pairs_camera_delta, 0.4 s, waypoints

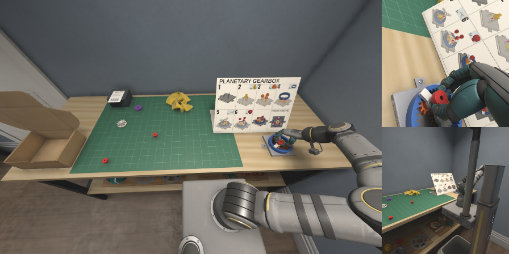R 449 75 636, 0 61 79, -57 -65 50, 19, tips 12 23 104, 20 54 105, 6 54 105. Base. Camera 616, 0 -61 -79

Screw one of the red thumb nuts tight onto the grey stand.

position x=-1 y=+1 z=-1 rotation rx=+0.1 ry=+35.7 rz=+46.4 grip=-15 thumb thumb_x=+4 thumb_y=+12 thumb_z=-3 index index_x=-1 index_y=-5 index_z=-1 middle middle_x=+0 middle_y=-4 middle_z=-2
